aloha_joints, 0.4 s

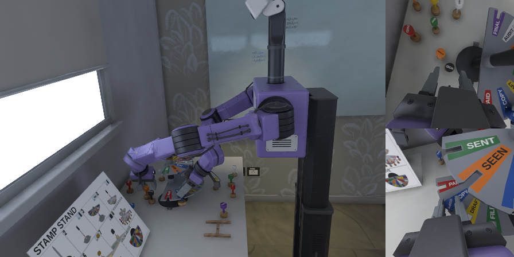R joints 65 0 79 96 -121 -111 138, 433 117 110, 66 1 -75, 2 -100 0, 26. L joints 86 23 65 65 -37 -56 -50, 597 56 98, 1 -49 -87, -100 -2 0, 49. Torso joints 833. Base. Camera 185 1148 730, 17 -94 -31, -99 -15 -7
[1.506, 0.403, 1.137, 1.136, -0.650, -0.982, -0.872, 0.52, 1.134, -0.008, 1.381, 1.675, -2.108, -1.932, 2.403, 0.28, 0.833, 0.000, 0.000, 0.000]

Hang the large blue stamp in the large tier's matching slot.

[1.507, 0.403, 1.137, 1.136, -0.651, -0.982, -0.871, 0.52, 1.133, -0.007, 1.378, 1.672, -2.113, -1.925, 2.402, 0.52, 0.833, 0.000, 0.000, 0.000]
